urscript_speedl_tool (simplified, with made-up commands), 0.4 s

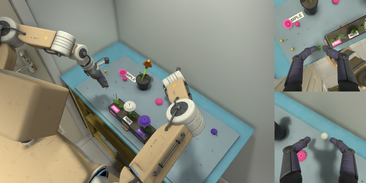R 173 823 685, 16 80 58, 96 0 -27, 55, tips 0 -36 146, 0 36 147. L -183 738 655, 32 94 12, 34 0 -94, 13, tips 0 14 146, 0 -16 146. Base. Camera 917, -3 78 63, 100 4 0

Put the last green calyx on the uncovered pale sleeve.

right: speedl(in_tool([-0.001, 0.045, 0.087, 0.00, 0.10, 0.02]), a=5)
right: rq_move(142)
right: set_thumb([0.000, 0.000, 0.000])
right: set_index([0.000, 0.000, 0.000])
left: speedl(in_tool([0.073, 0.147, -0.022, -0.07, -0.02, 0.17]), a=5)
left: rq_move(255)
left: set_thumb([0.000, 0.000, 0.000])
left: set_index([0.000, 0.000, 0.000])
set_base([0.000, 0.000, 0.000])
